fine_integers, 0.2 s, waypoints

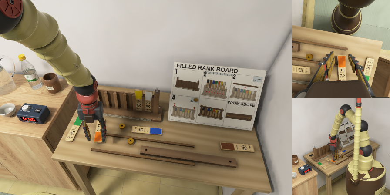R 474 -22 856, -13 -1 -99, -21 98 2, 50. Base. Camera 21 -310 1605, 69 10 -72, 15 -99 0
47431,-2226,85605,3200,-29985,-87,4994,0,0,0

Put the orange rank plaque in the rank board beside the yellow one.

47442,-2128,84762,3207,-29990,-90,4994,-5,-24,-1
